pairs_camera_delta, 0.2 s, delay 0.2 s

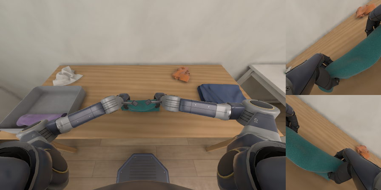R 92 63 657, -9 58 81, -5 -82 57, 28, tips 16 28 124, 21 70 126, 4 71 125, -13 65 122, -28 68 110. L -104 68 654, 9 57 81, -4 82 -57, 31, tips 15 -24 124, 21 -70 125, 4 -71 126, -12 -66 122, -28 -67 109. Base. Head 0 52. Camera 1426, 0 -62 -79

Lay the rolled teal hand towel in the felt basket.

R: position x=+0 y=-30 z=-31 rotation rx=+2.7 ry=+0.2 rz=+0.3 grip=-1 thumb thumb_x=-1 thumb_y=+0 thumb_z=-1 index index_x=+0 index_y=+0 index_z=+0 middle middle_x=+0 middle_y=+0 middle_z=+0 ring ring_x=+0 ring_y=+0 ring_z=+0 little little_x=+0 little_y=+0 little_z=+0 | L: position x=+0 y=-34 z=-29 rotation rx=+2.7 ry=+0.0 rz=+0.0 grip=-1 thumb thumb_x=+0 thumb_y=+0 thumb_z=+0 index index_x=+0 index_y=+0 index_z=+0 middle middle_x=+0 middle_y=+0 middle_z=+0 ring ring_x=+0 ring_y=+0 ring_z=+0 little little_x=+0 little_y=+0 little_z=+0 | base forward=+0 left=+0 turn_left=+0.0 | head pan=+0.1 tilt=+0.0
